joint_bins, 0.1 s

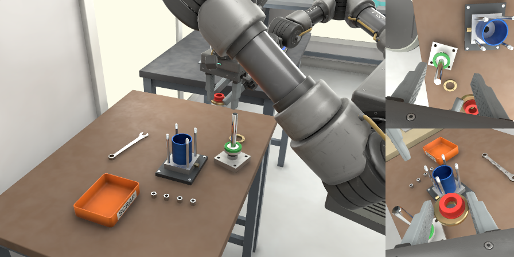R joints 109 37 -116 117 -11 1 -83, 527 -22 177, 23 84 -50, 97 -26 0, 47. L joints 131 10 -108 104 -70 36 95, 462 67 223, 0 1 -100, 100 1 0, 64. Torso joints 638. Base. Camera -3 776 658, 53 -67 -53, -78 -62 0

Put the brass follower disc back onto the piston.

130 126 131 139 125 117 135 79 128 128 128 128 128 128 128 148 128 128 128 128
